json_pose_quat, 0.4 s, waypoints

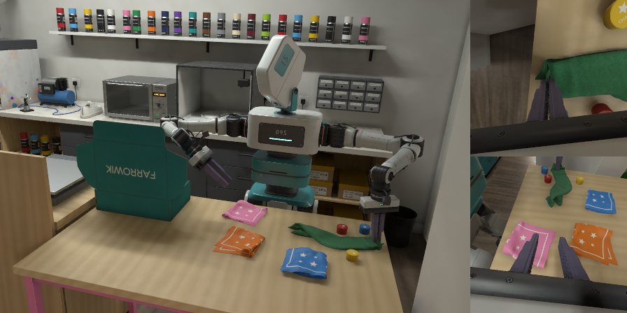R 398 -171 164, -1 76 -65, 100 1 -1, 41. L 406 426 24, -2 8 -100, 31 -95 -8, 4. Base. Camera 1767 225 747, -92 -24 -32, -27 96 4
{"right": {"position": [0.398, -0.171, 0.164], "rotation": [0.302, -0.639, -0.643, -0.293], "gripper": 0.041}, "left": {"position": [0.406, 0.426, 0.024], "rotation": [0.040, -0.987, -0.158, 0.003], "gripper": 0.004}, "base": [0.000, 0.000, 0.000]}

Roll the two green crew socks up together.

{"left": {"position": [0.411, 0.413, 0.041], "rotation": [0.178, -0.971, -0.155, 0.027], "gripper": 0.000}}
